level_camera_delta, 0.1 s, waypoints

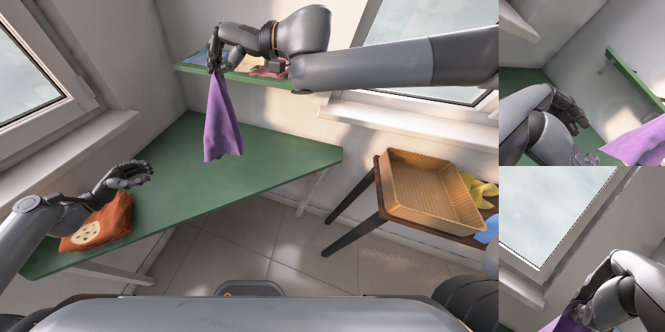R -85 163 444, -60 76 24, -69 -65 32, 0, tips 15 40 124, 24 50 125, 6 53 126, -13 48 121. L -330 420 320, 95 8 29, 29 -1 -96, 34, tips 17 -21 124, 26 -72 125, 6 -72 124, -15 -72 121. Base. Head 0 50. Camera 1397, 0 77 64, 100 0 0

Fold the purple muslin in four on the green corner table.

R500500500t505530486i498481491m500488494r500500500 L500500500500501500501t500500500i500500500m500500500r500500499 B500500500 E502500
